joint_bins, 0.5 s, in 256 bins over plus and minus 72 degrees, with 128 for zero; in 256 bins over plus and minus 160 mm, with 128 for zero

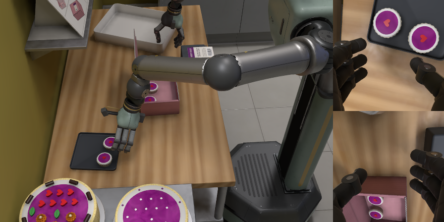R joints 114 49 -120 117 -68 -1 -24, 513 -256 951, 18 0 -98, -98 0 -18, 59, tips 0 -39 145, 23 37 146, 0 37 147, -23 38 146. L joints 102 27 -122 76 -61 -6 -128, 709 268 913, 34 18 -92, 7 -98 -17, 59, tips 0 39 145, 23 -37 147, 0 -37 146, -23 -38 146. Torso joints 736. Base. Camera 569 1154 1992, -2 -69 -73, -100 5 -2

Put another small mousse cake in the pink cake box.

128 128 128 128 128 128 128 121 128 128 128 128 128 128 128 128 128 128 128 128 117 108 121 74 135 156 103 121 128 128 128 128 128 128 128 128 128 128 128 128 127 128 128 128
